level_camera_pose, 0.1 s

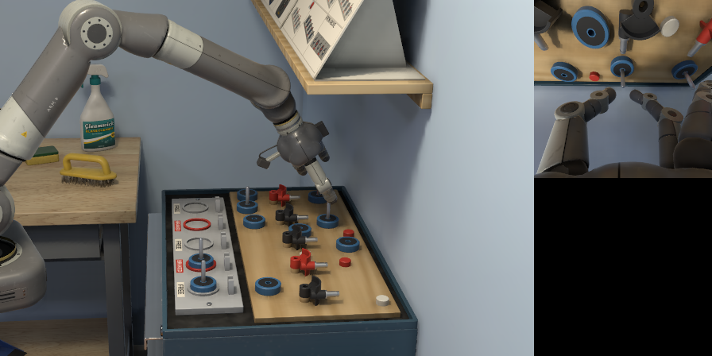R 148 702 1800, 49 86 14, -15 -7 99, 23, tips 0 -24 176, 30 123 159, 0 22 178, -30 124 157. Base. Camera 799, 1 35 94, 100 -2 0
R537675700549586514485493599023t500500500i500500500m500500500r500500500 B500500500

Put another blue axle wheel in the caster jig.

R537677700549586514485493599023i500502498
